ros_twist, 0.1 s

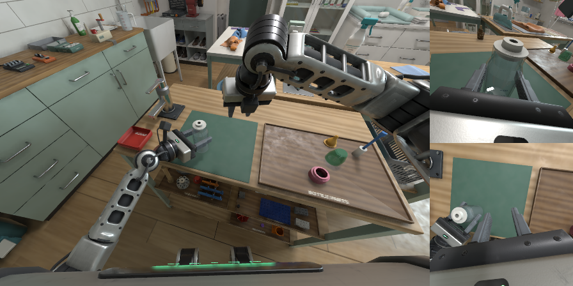R 450 -81 188, 39 2 -92, 5 -100 0, 41. L 470 35 69, 65 -73 -21, -75 -66 0, 57. Base. Camera 116 -2 460, 63 -1 -78, -2 -100 0

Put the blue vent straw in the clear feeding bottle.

right_twist: {linear: {x: -0.034, y: -0.239, z: 0.012}, angular: {x: 0.02, y: -0.02, z: -0.43}}
right_gripper: {position: 0.041}
left_twist: {linear: {x: 0.000, y: 0.000, z: 0.000}, angular: {x: 0.00, y: 0.00, z: 0.00}}
left_gripper: {position: 0.047}
cmd_vel: {linear: {x: 0.000, y: 0.000}, angular: {z: 0.00}}
